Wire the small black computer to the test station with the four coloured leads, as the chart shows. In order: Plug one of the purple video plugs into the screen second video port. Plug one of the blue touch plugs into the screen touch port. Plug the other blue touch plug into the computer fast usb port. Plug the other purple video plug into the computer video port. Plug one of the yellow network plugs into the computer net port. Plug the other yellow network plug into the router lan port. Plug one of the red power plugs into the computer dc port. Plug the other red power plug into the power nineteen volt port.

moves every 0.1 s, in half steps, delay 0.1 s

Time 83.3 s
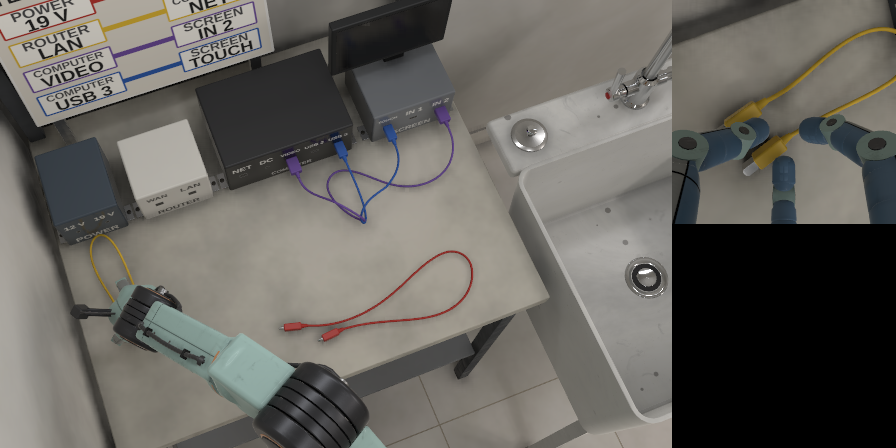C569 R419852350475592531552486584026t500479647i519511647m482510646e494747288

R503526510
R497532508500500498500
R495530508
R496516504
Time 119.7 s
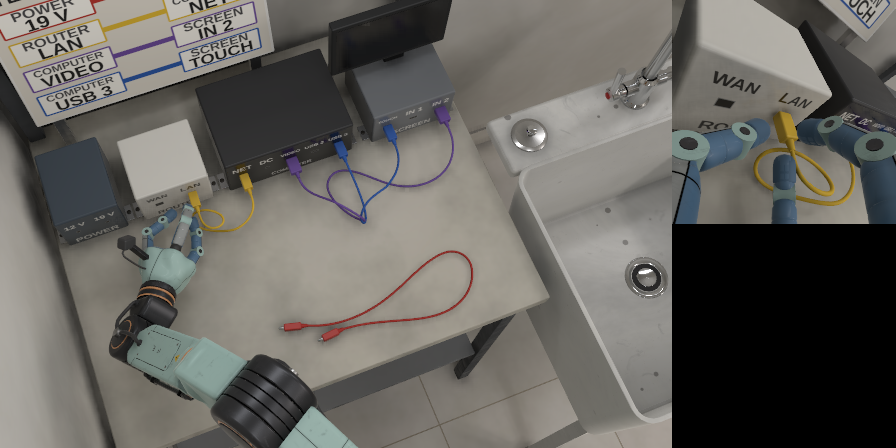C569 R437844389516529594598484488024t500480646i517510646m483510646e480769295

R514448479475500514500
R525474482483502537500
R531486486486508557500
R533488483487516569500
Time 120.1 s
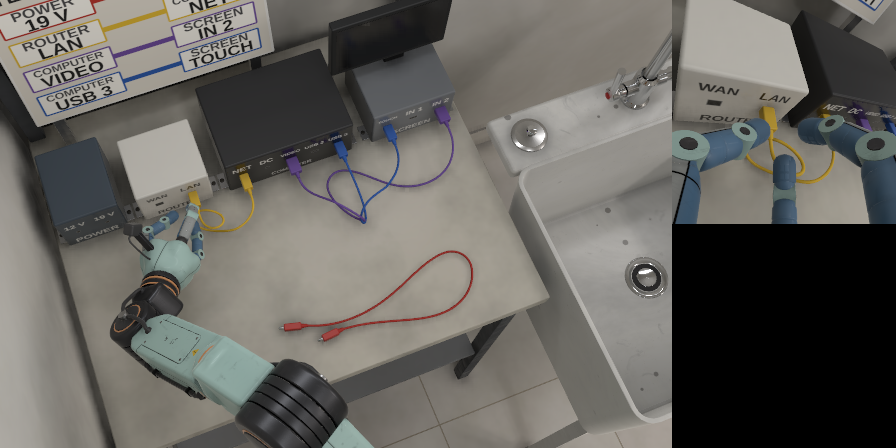C569 R442835384508547588599506488024t500480647i518510646m483510646e492750290

R533488481486524575500
R533488481482528578500
R537488481480532580500
R539488479478536580500
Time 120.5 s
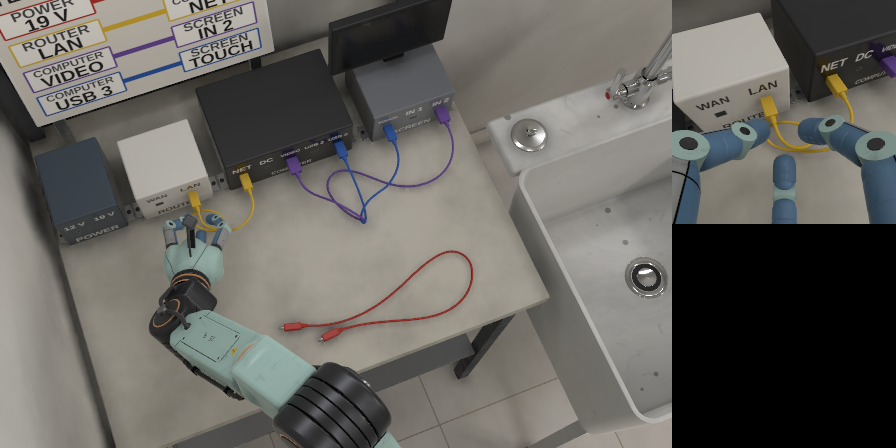C569 R449832379494557582575556466024t500480647i518510646m483510646e503739286

R540490477474540578500
R540492477472542574500
R542494477468544575500
R544496477465546571500
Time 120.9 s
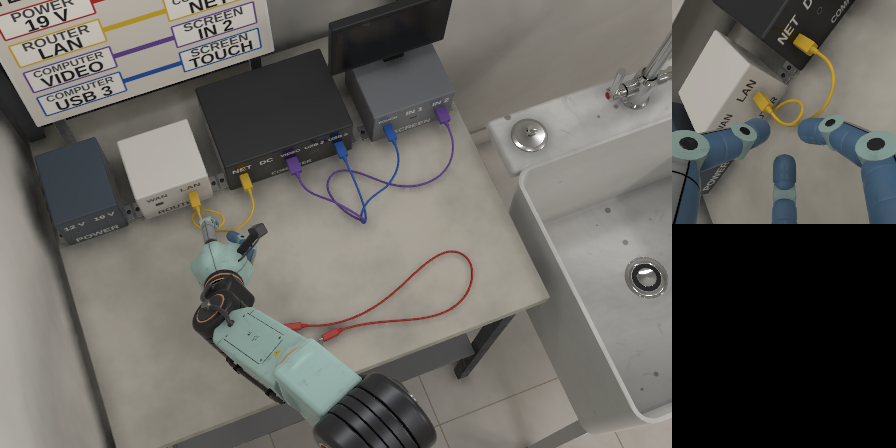C569 R456831375483565574528576441024t500480646i518510646m483510646e511733283

R546498474463550569500
R546502472461546565500
R546506474458522553500
R548508476455500544500
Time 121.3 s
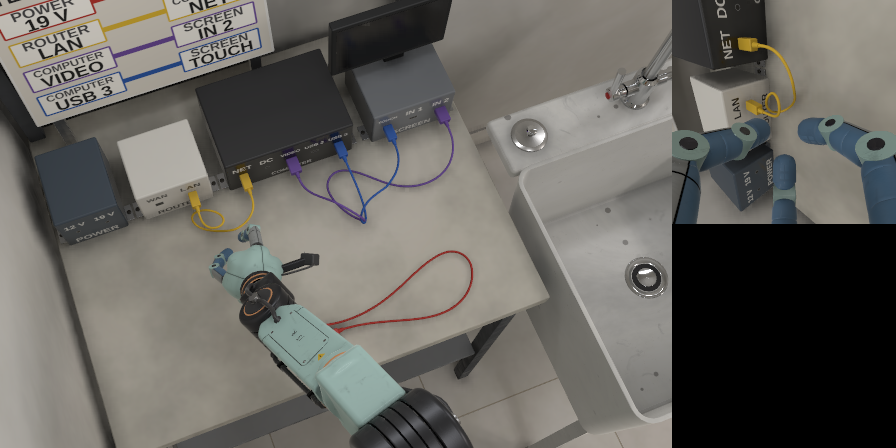C569 R465831369470572563470555422024t500480647i518510646m483510646e521728278

R550512476447514546500
R548518474438540553500
R546520474432554549500
R544522477427558548500
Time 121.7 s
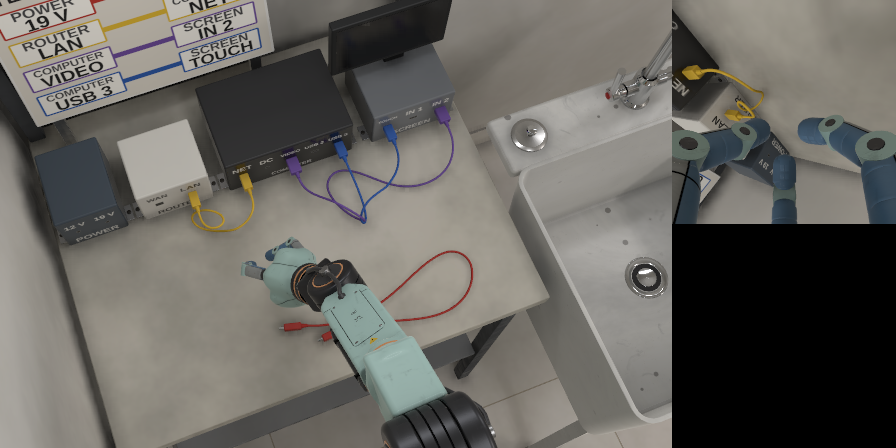C569 R475833362450577540442505418024t500480647i518510646m483510646e528726277

R544524477423560544500
R543524479419560540500
R539524481418558534500
R537526481416558530500
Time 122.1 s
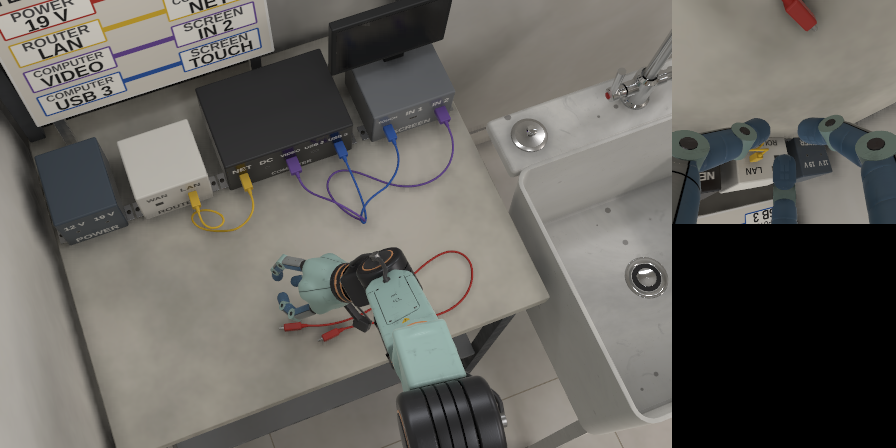C569 R484838357438576520423446466024t500480647i518510646m483510646e531728283

R535526481416558526500
R535526483414558525500
R533524483415552520500
R531524484421546514500
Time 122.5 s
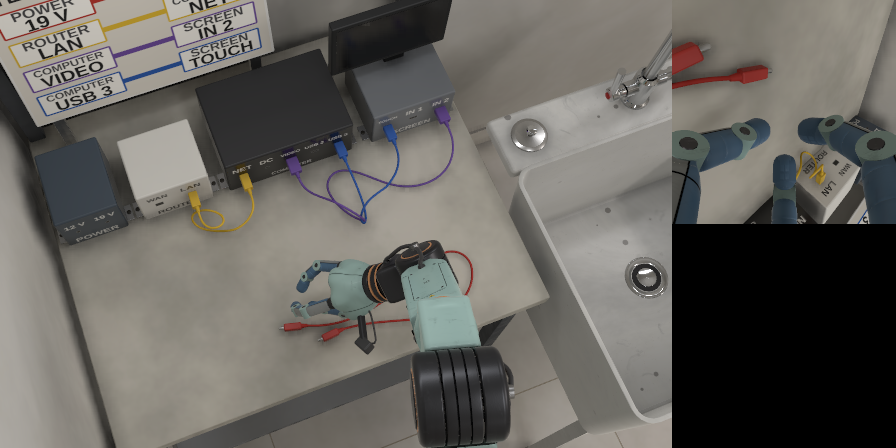C569 R491844352427569502437433539024t500480647i518510646m483510646e534733293

R529524484429540511500
R527522484439532511500
R517514491464518507500
R506506498488506501500
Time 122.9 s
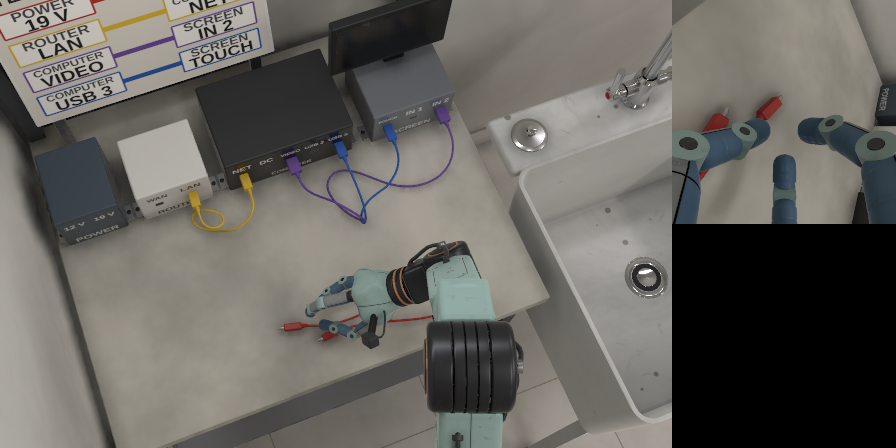C569 R497848348421560491459458581024t500480647i518510646m483510646e538740302

hold
hold
R480510498500506500500
R459522493500514500500
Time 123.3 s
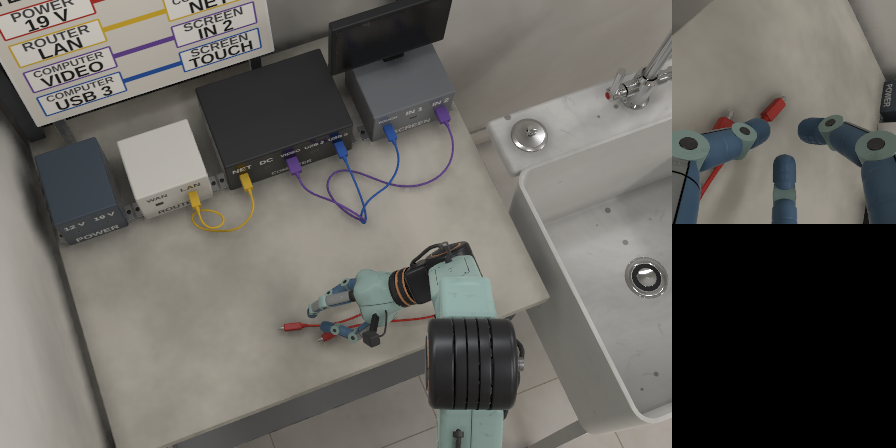C569 R496849348420560492462460583024t500480647i518510646m483510646e538741304

R453528490502516500500
R455532489502514500500
R469536492500510500500
R484534497
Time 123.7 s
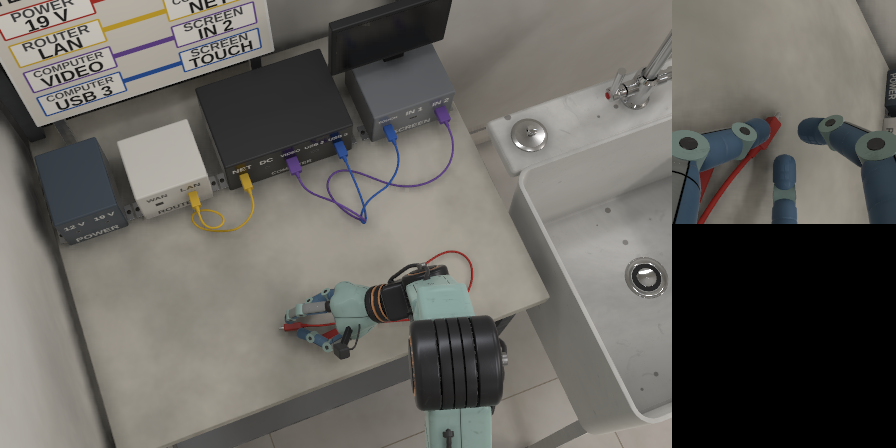C569 R487855346420560500470460586024t500480647i518510646m483510646e535741304

R494520500
hold
R500504500
Rt500498501m499499500
Rt500503501i496498500m503497500
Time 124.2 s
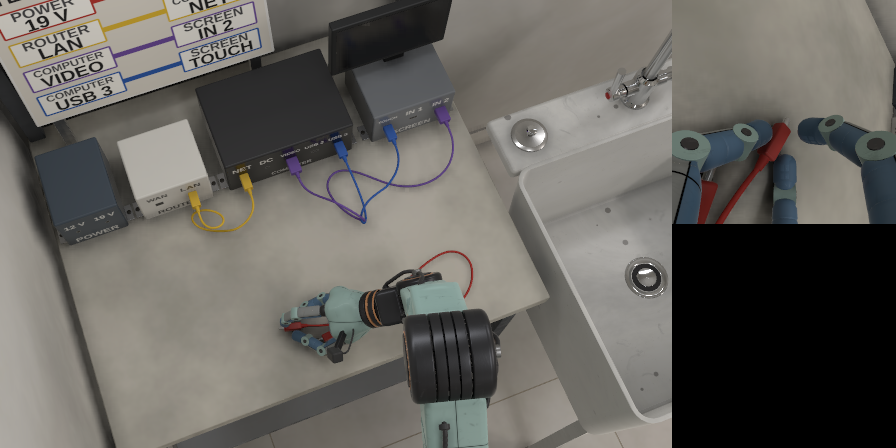C569 R486859346420560500471460587023t500482646i518510646m483511646e533744307

R498504502
R498506502t500503501m503497500
Rt500504500i496498500m503497500
R500504500t500498500i496498500m499500500
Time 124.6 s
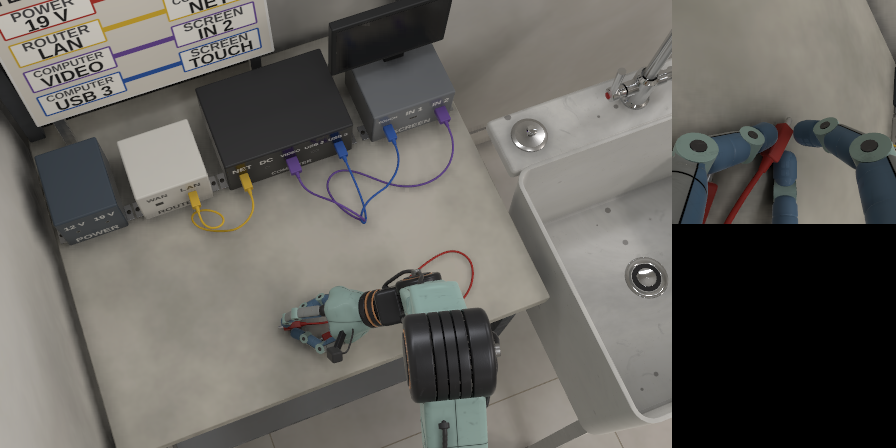C569 R486859346420560500471460587015t500486646i514508646m487509646e533744307

R500506502i496498500
Rt500497501i496498500
R502504502i496498500
Rt500497502i496497500m498499501
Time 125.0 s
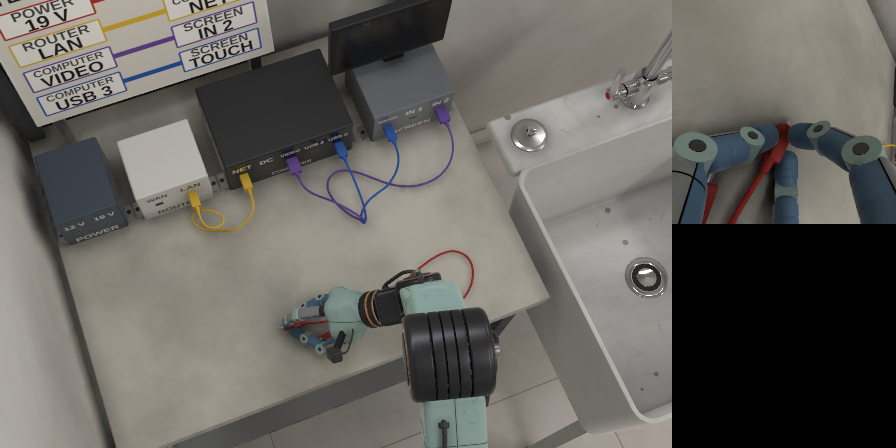C569 R486859346420560500471460587011t500487645i510506647m487510646e533744307

Ri496497500
Ri496497500
Rt500500501i497499498m501497499
R500502500t500504498i493496495m506494496
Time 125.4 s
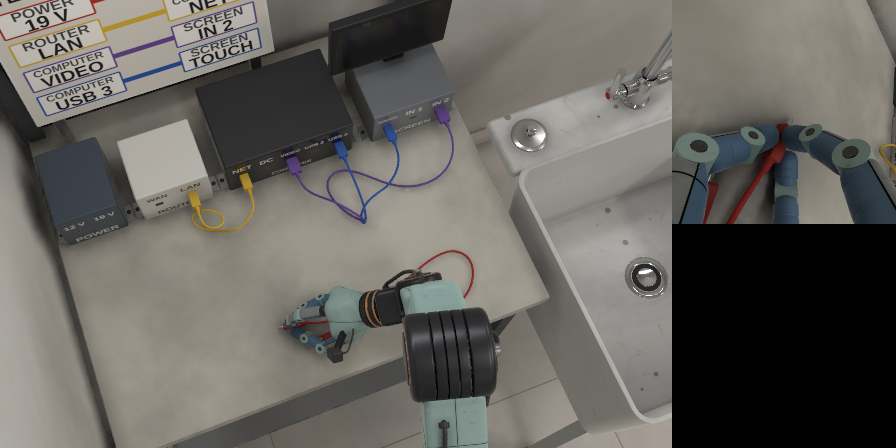C569 R486859347420560500471460587008t500487645i506503647m487510646e533744307

R500498500t500508496i489494491m511492493
R500492502t500509496i490494493m512491493
R502484500t500507497i493496496m509494496
R502476500t500505498i498498499m506495497
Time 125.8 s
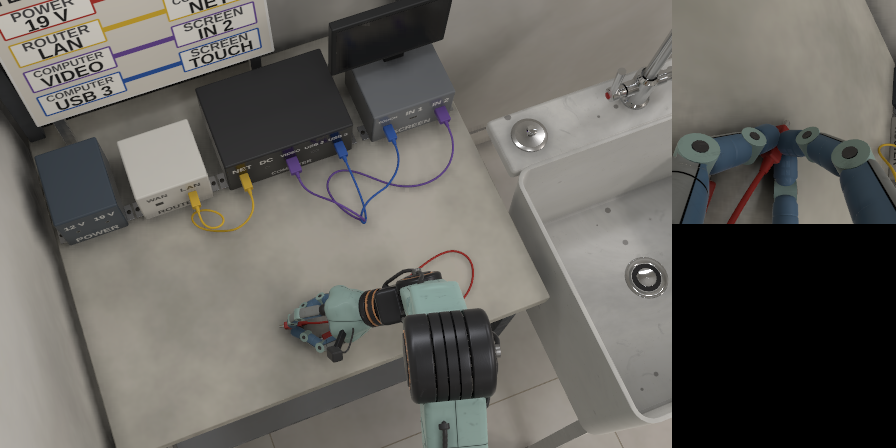C569 R486858347420560500470460587003t500488645i503501644m489508645e533744306

R500470500
R500470500t500506497
R500480500
hold
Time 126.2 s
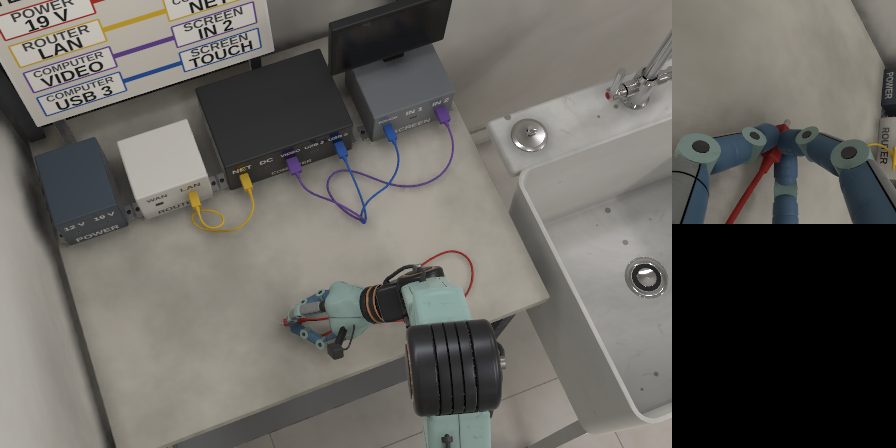C569 R486852347420560501470460587004t500487646i503501644m488508646e534740302

Ri499499500m506494496
hold
R500496500
R499478508500506500500
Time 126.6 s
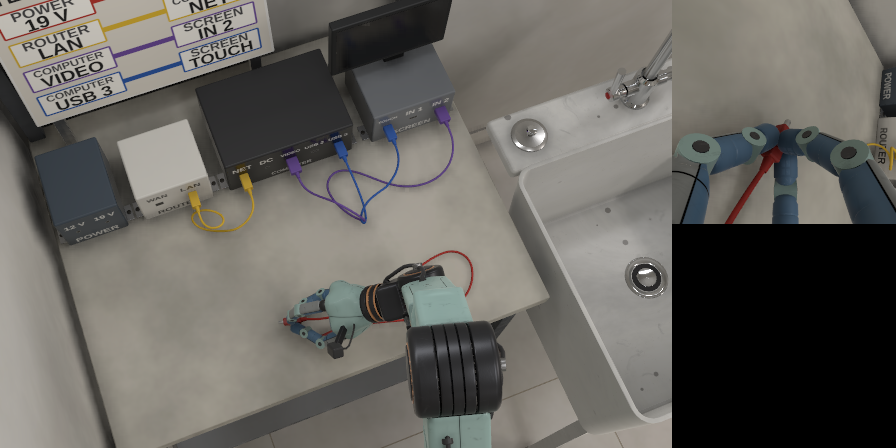C569 R486852347420560500470460587004t500487646i503502645m488508645e534740302

R497460518500514502500
R495454538502528504500
R490458559503542508500
R487472571503552510500t500507496i499498499m507493495
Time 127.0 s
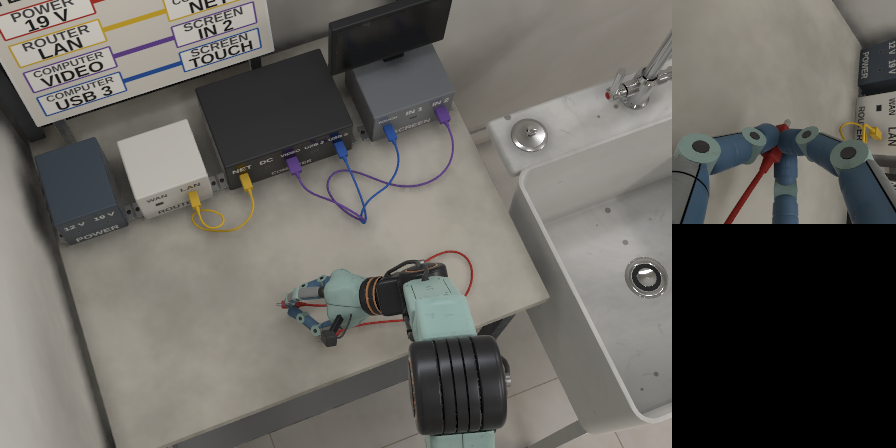C569 R485843353420558514485459590004t500487646i503502645m488508645e534736297

R488484575503554510500t500508495i498497498m508492494
R488494575505554508500t499510495i497497498m509491494
R488500575507554508500i496497498m510491494
R487504573507556508500t499510495
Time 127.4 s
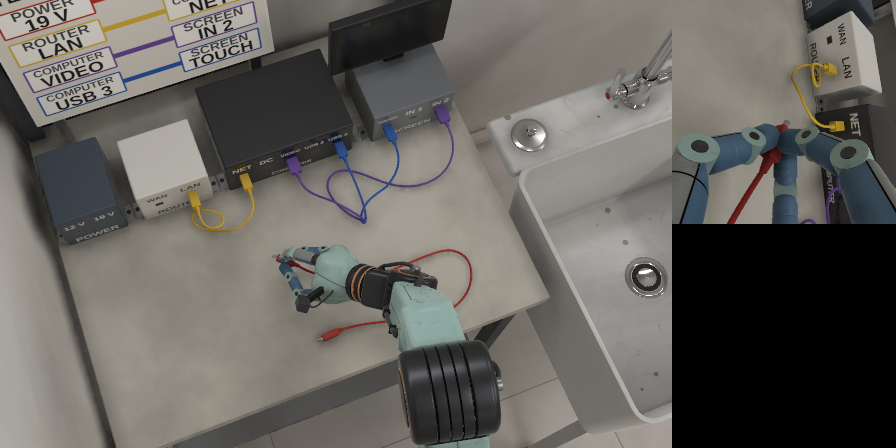C569 R483840371428552545524457587004t500488645i503501644m489508645e531734294

R488506575507556508500i497497498
R486510575508556505500
R486518575508556503500
R484528575508550503500
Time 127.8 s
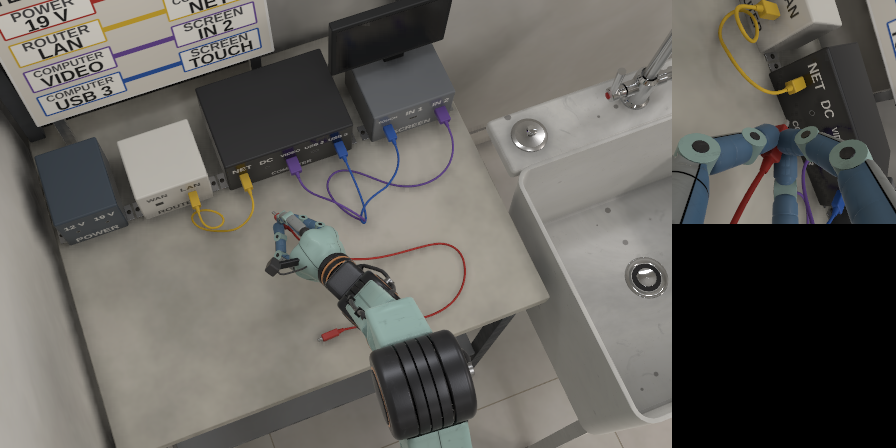C569 R481841388449546573558455568003t500488645i503501644m489508645e525738297

R482532576506540502500
R481528564504524502500t499510494i498497498m509490493
R483520545502512500500
R490512523
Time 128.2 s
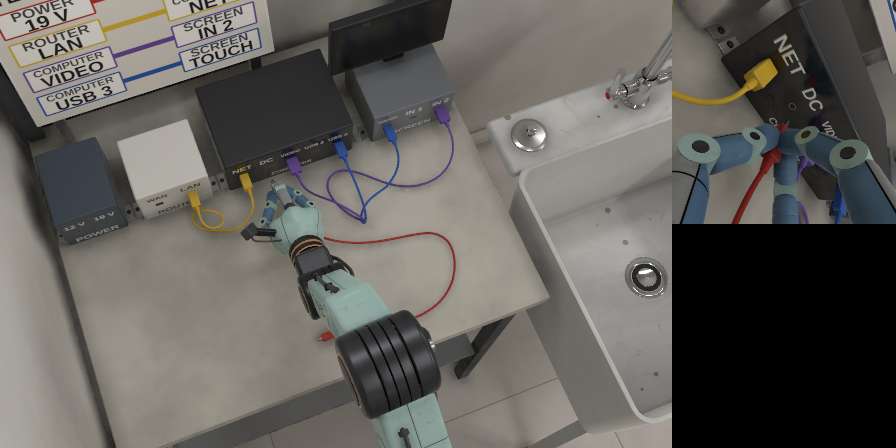C569 R477847403467542584573455551003t500488645i503501644m489508645e516747304

hold
R500500500t499507496i500499500m505492496
hold
R500500502502500500500t499508496m506492495
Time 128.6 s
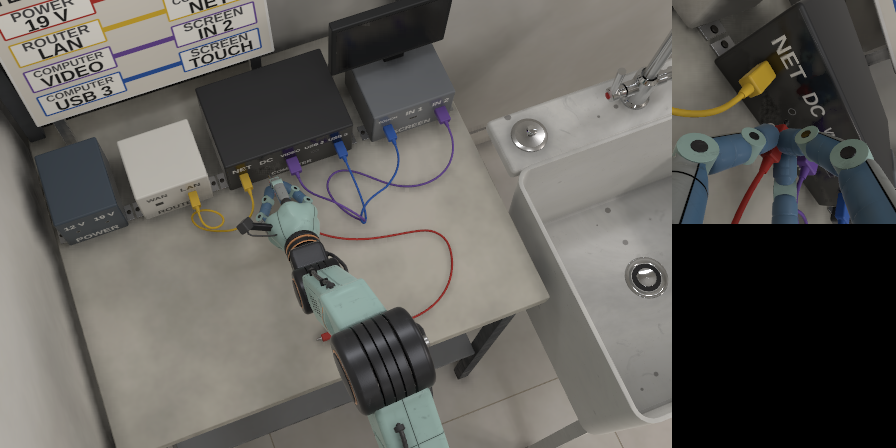C569 R477848405469542585573454550004t500487645i503501644m488507645e515749306

R496502506506498502500t499509496i499499500m507492495
R495502510508498503500i499499499
R495500510t499509495
R497500508
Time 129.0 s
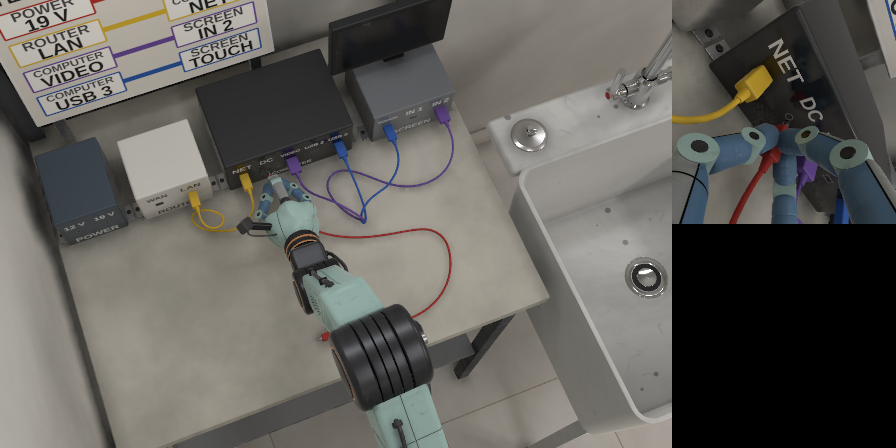C569 R476848406467539586574453549004t500487645i503501644m488507645e514751307

R497500508t499509495m508491494
R497500508
R497498510498500500500
R497498510496500498500
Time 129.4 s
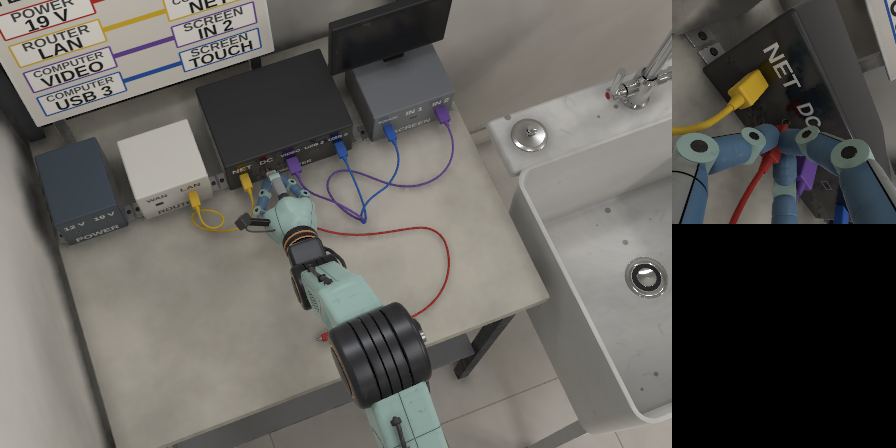C569 R475848408467539586574453549004t500487645i503501644m488507645e514752308

R499502508504500502500
R497504508512500505500t499510495i498498500m510490494
R495502508506500504500t499512494i497497499m511489493
R495498510498500498500t499513493i496496497m513488491
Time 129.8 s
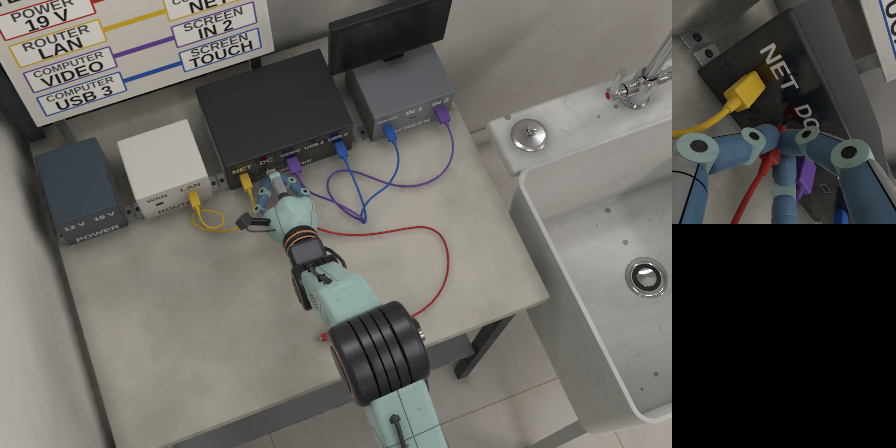C569 R475848409467535587574453547004t500488645i503501644m488507645e514753309

R495498510496500498500t499513493
Rt499512494i496496497
Rt499512494
hold
R497500508
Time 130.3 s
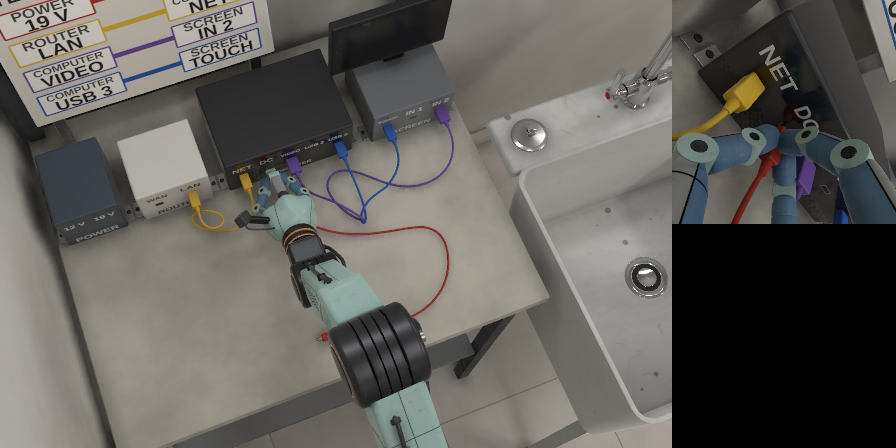C569 R475848409467538587574453549003t500488644i503501644m488507645e514753309

R498500504
R502502498
R503502490500500500500
R507500481t499511495i497498499m510490493
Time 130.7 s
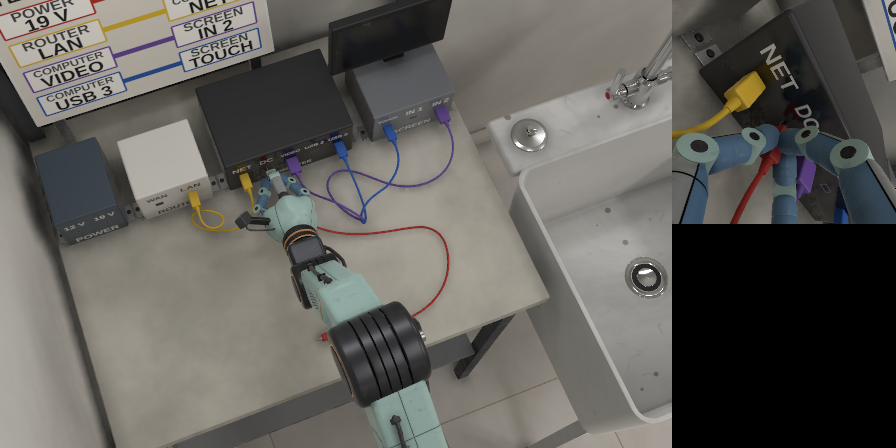C569 R475848408467538587574453548003t500488645i503501644m489507645e514752309

R506498479t499509496i499499500m508491495
R507500483t499509495
Rt499509495
R502500498t499509495
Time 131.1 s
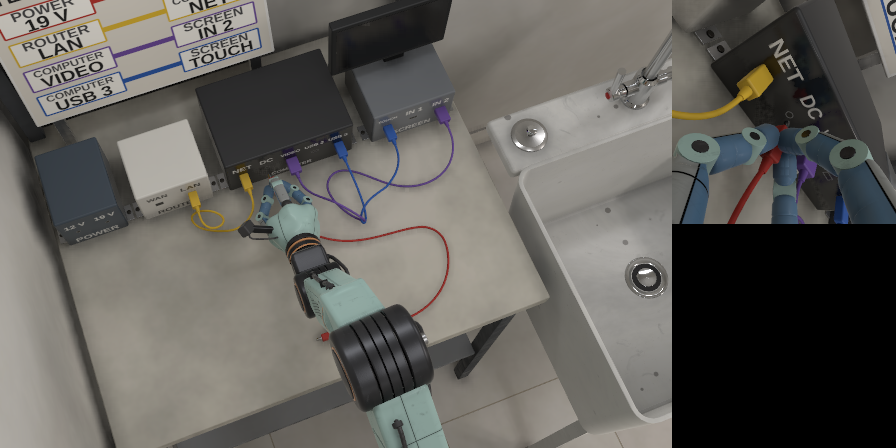C569 R476848405467538587574453549004t500488645i504501645m488508645e514751307

hold
hold
R497502508496500496500
R495502514494500496500
R495500512496500498500
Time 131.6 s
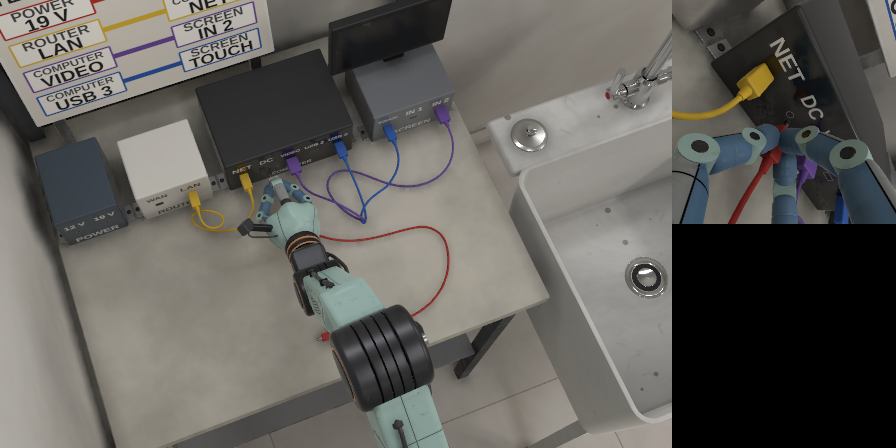C569 R476848406468540586573453549004t500488645i504501645m488508645e514751307

R497500510
R497502508
R497500508
R497498510498500498500
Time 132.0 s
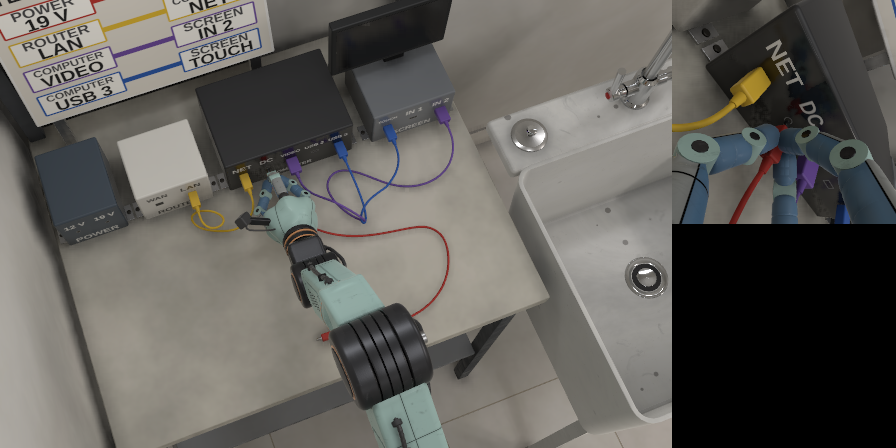C569 R475848408468541585573454550004t500488645i504501645m488508645e514751308

R497498510496500498500
R496502506504500502500
R496504506512500505500t499509495i498498498m510490493
R497502508506500502500t499510495i497497498m511489492
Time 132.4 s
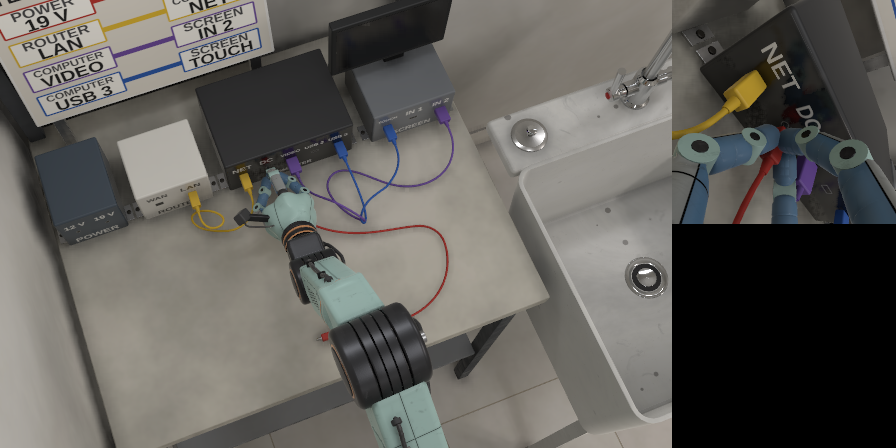C569 R475848409468540586573453549004t500488645i503501645m488508645e514752308

R497498508498500498500t499511494i496497497m513488491
R497496508496500498500t499512494i495497497m513488491
Rt499512494
R496498506t499512494
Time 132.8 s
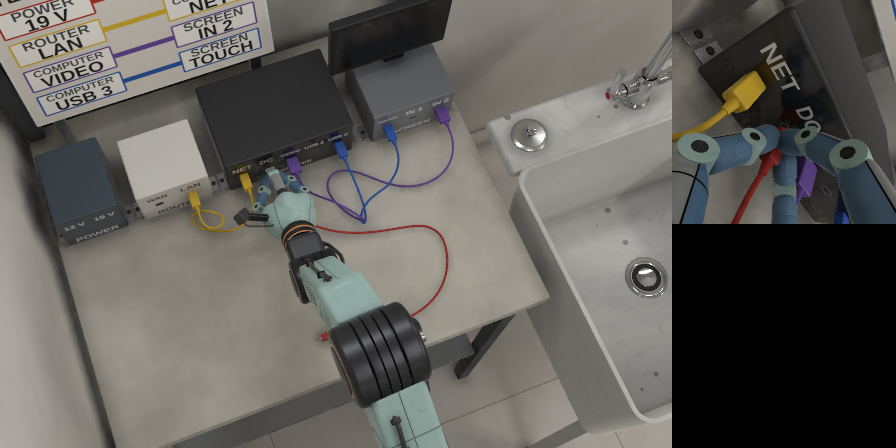C569 R475848410468541586573453550003t500488645i503501644m489507645e514753309

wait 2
Rt499512494i497497498
Rt499513493i496497498
R495500508t499514492m514487490
R495502512t499513492i495497497
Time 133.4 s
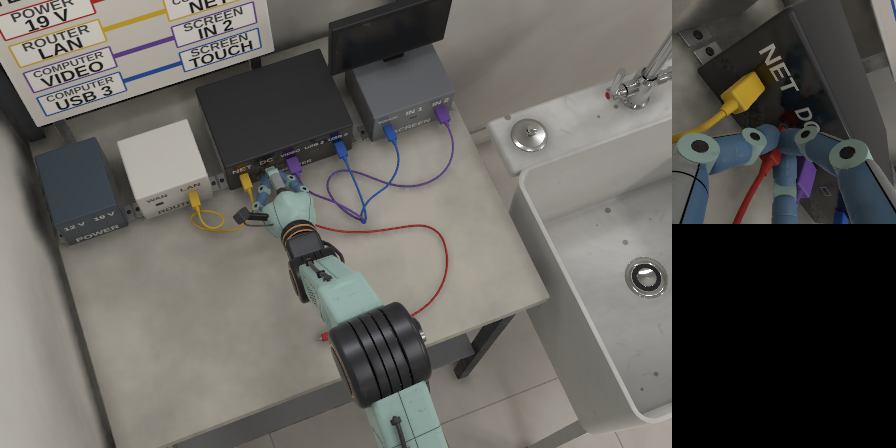C569 R475848410468541586573453550003t500488645i503501644m489507645e514752309

R493502513t499513493
R493502513t499513493i496497497
R493502515
R495502516
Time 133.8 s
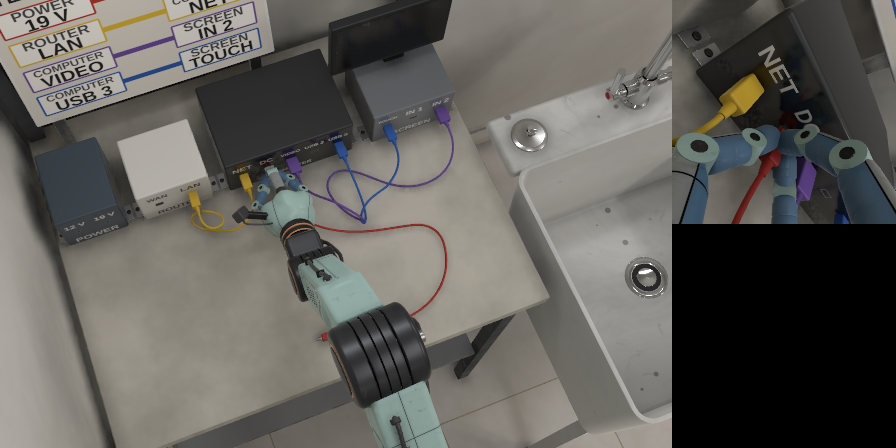C569 R474848410468541585573453550002t500488644i503500644m489507644e514753309

R495500516
R493500517
R491500517t500510495i488494491m514491492
R491502517
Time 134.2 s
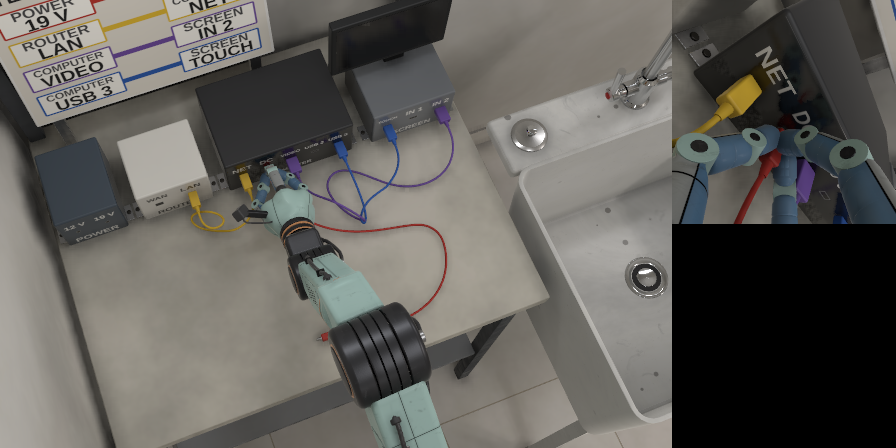C569 R474848411468541585573453550002t500488644i502500644m489507644e514753309

hold
hold
hold
R498498506i490495493
R500496502t500507497i495498496m509494495
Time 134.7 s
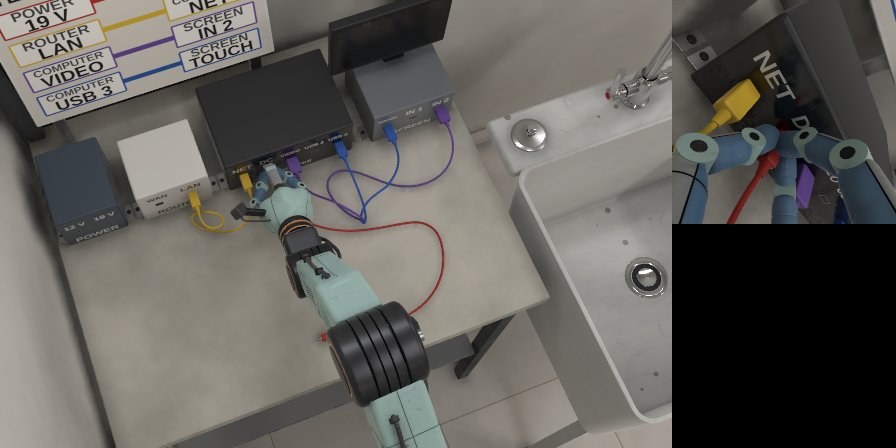C569 R474848412468541586573453550002t500488645i501500643m489507644e513753309

R500496502t500499500i506505502m502499500
Rt500494502i514509504m496502502
Rt500494502i516510505m495502502
R498496502t500495502i511507503m495503502
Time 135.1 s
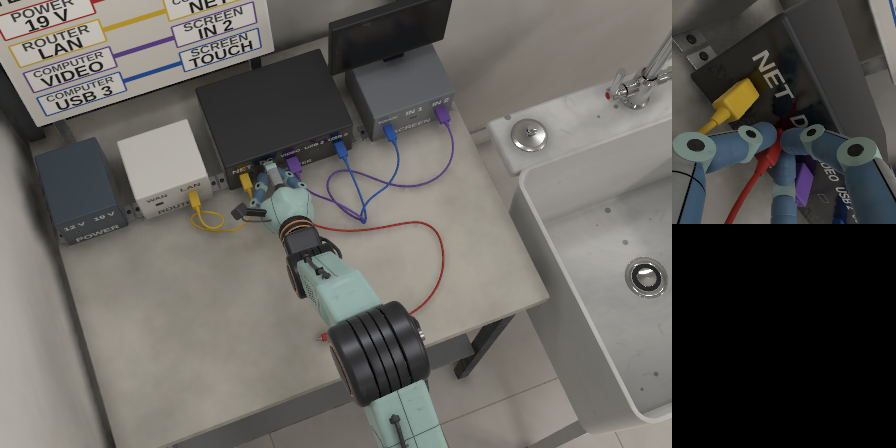C569 R474847412468541586573453550011t500484646i509505645m487507645e514753309

R502494494t500498500i505503501m495504502
R507490483m496504502
R512486473
R515484465500496500500t500499500i502501500m499501500
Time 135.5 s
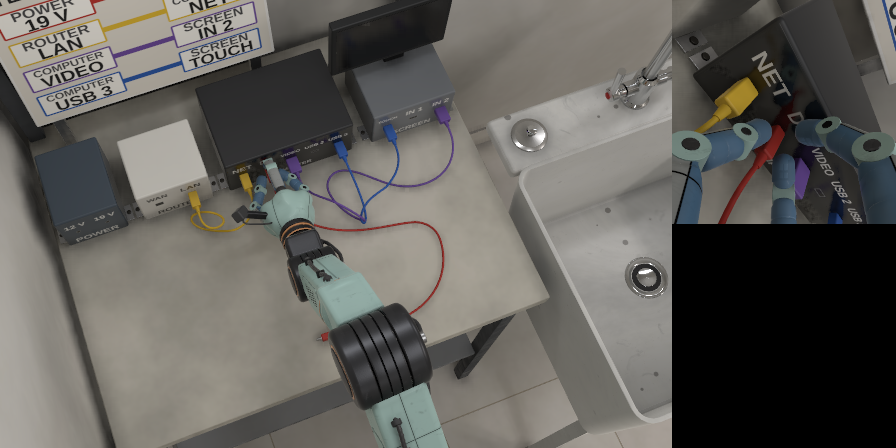C569 R475846409468540586573453549023t500481646i516509646m482510647e514751308

R523488458498482500500m500500499
R531492456496468498500
R540494445494454496500
R547494434494444496500
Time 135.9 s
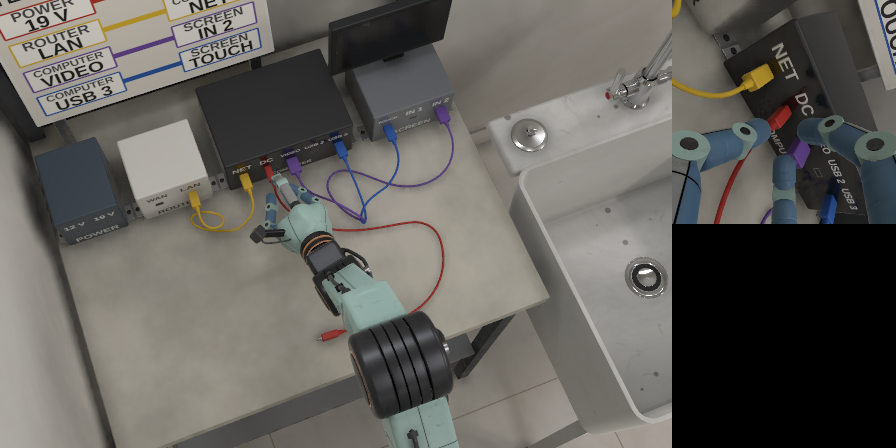C569 R480843400455542579564453561025t500480647i517510646m482510647e520745304

R555496426492436495500
R556498420491432493500
R558502417491430493500
R558502417491428491500m501500500
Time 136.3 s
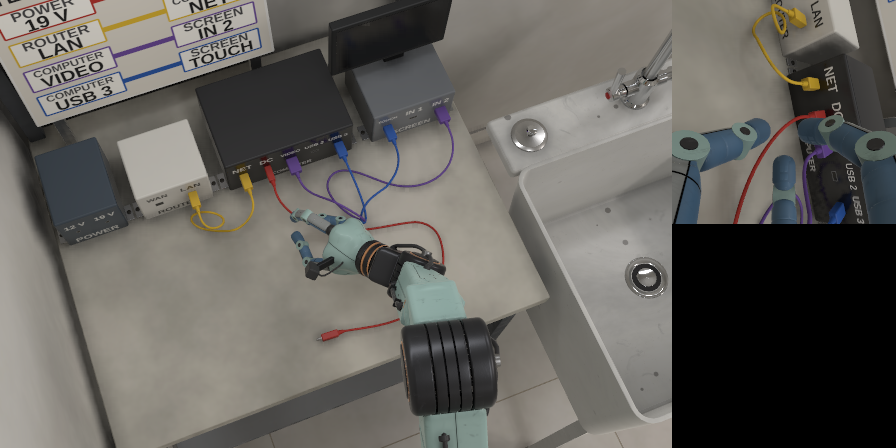C569 R490842382427548549527454585025t500480647i518510646m482510647e532741303

R556504420493428490500
R556506420495428490500
R556514422497430490500
R554520424499430490500
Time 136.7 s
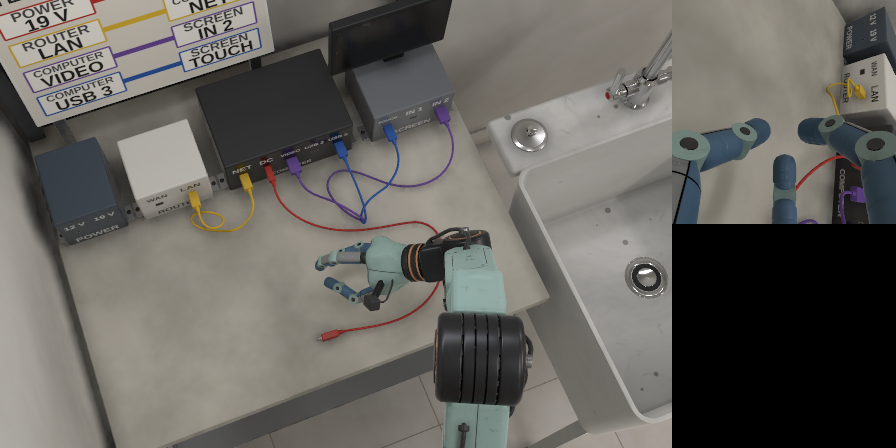C569 R502843364416555506478457588024t500480647i518510646m483510646e542742305

R549522430499438492500
R540522443499448492500
R523516464500466494500
hold
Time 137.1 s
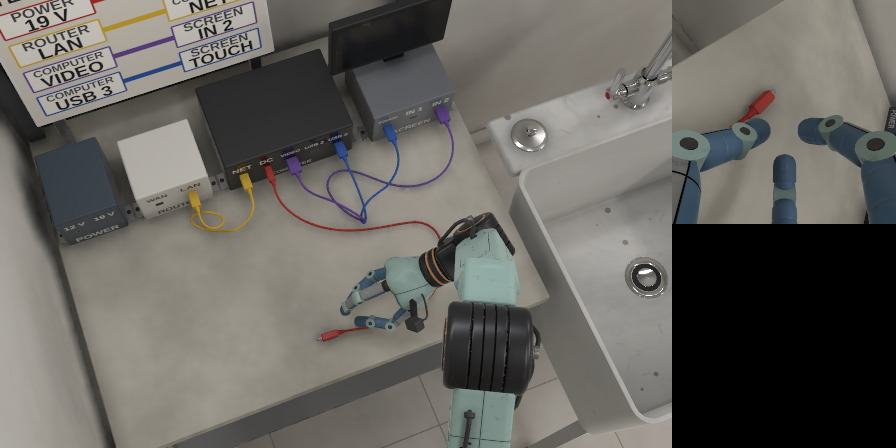C569 R511848349424560473442459571024t500480647i518510646m483510646e545746309

hold
R483512491500502500500
R468522480500506500500
R460530477500510500500
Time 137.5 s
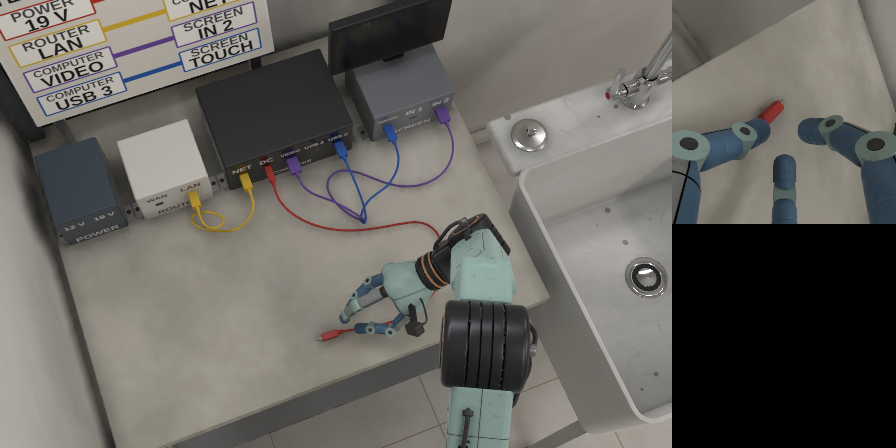C569 R509850347425560471441460570024t500480647i518510646m483510646e544746310

R462534479500508500500
R475536486
R488532495500502498500
R496520498
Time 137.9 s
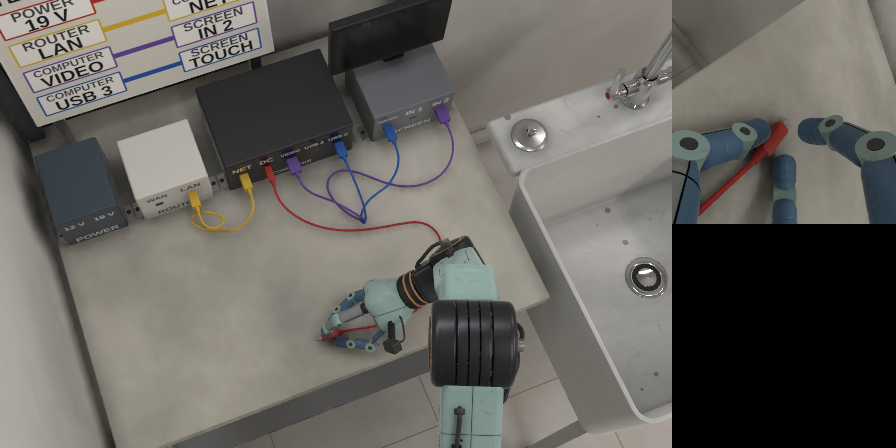C569 R503857343424560475444460573024t500480647i518510646m483510646e541747311

hold
Rm499499500
Rt500497501
R498504500t500502501i496498500m503496500
R496504500500502500500
R496504500t500502501i496498500
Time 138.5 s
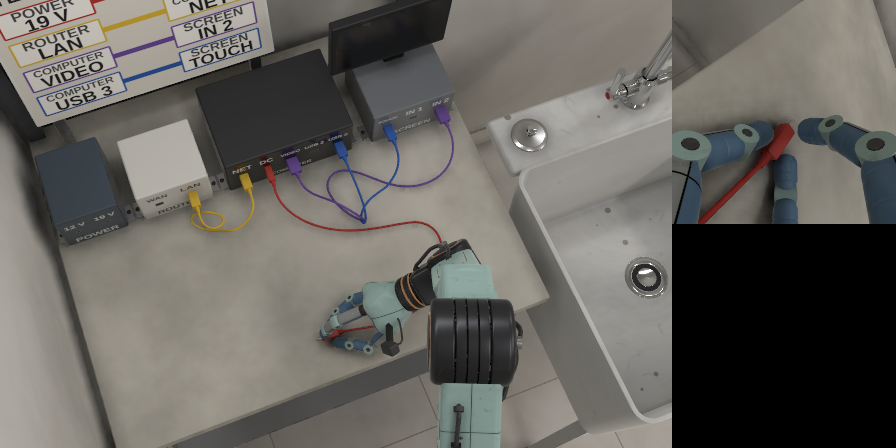C569 R502859343424560475444460573021t500483645i517510646m484511646e541748312

Rt500503501i496498500m503497500
R500504500t500498501i496498500m499500500
Ri496497500
Ri496497500m498499500
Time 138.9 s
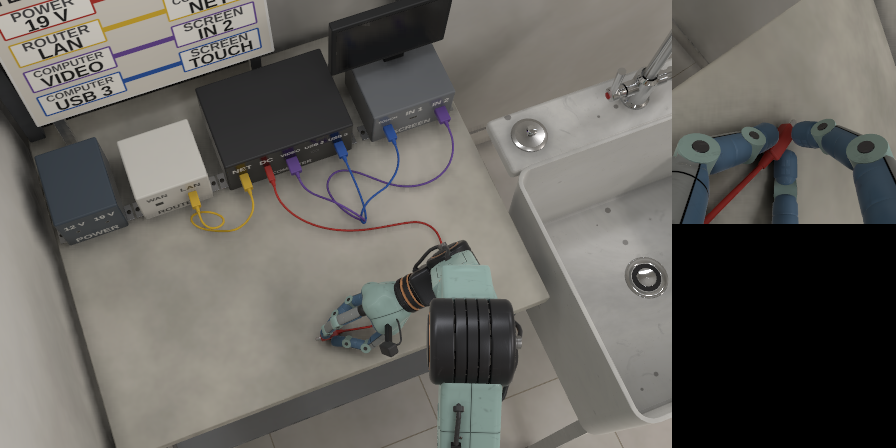C569 R502859343424560475445461574012t500487646i512507647m488509647e541748312

Ri496497500
Ri495498500
Ri495498500
Rt500498501i499499499m499498500
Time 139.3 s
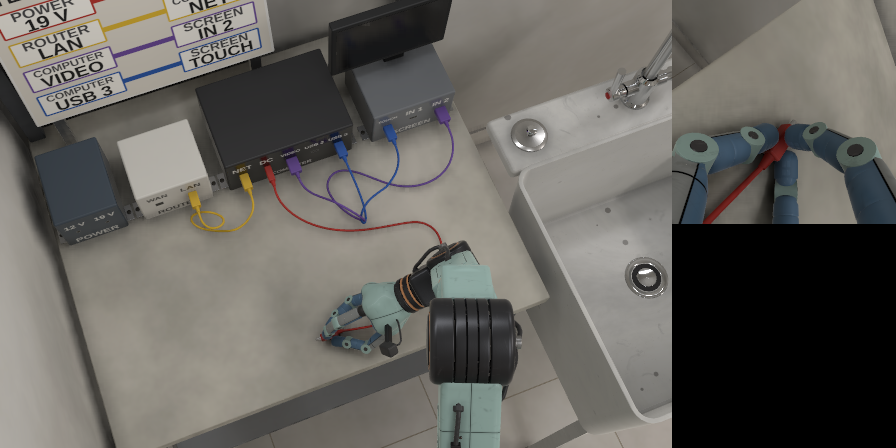C569 R502859343424560475445460574009t500487645i508504647m487509646e541749312

Rt500502499i495497496m504495497
R500502502t500506497i490494493m510493495
R500496502t500509496i489494492m512491493
R500490500
R500484500t500507497i493497496m508494495
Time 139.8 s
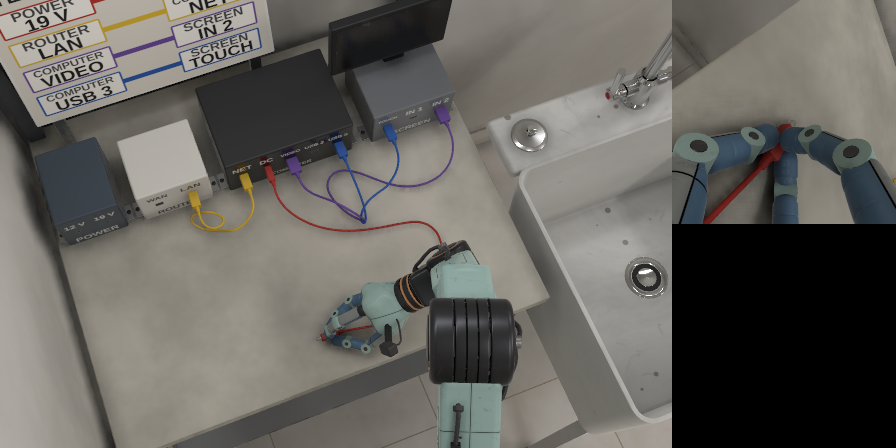C569 R502859343424560475445460574005t500487645i504502645m489508645e541748312

R500476500t500505498i498499499m506494496
R500470500
R500470500
R500482500t500506497i498499499
